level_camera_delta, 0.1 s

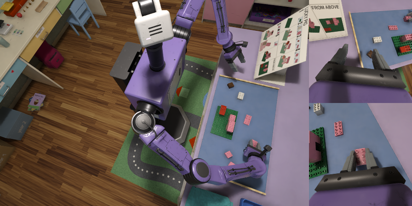R 451 1045 133, 38 68 63, 86 0 -51, 30. L 415 931 598, 53 71 -47, -66 0 -75, 72. Base. Camera 1077, -12 92 37, 99 13 0

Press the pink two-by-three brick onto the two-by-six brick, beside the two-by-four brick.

R500481501500500500470 L500500500
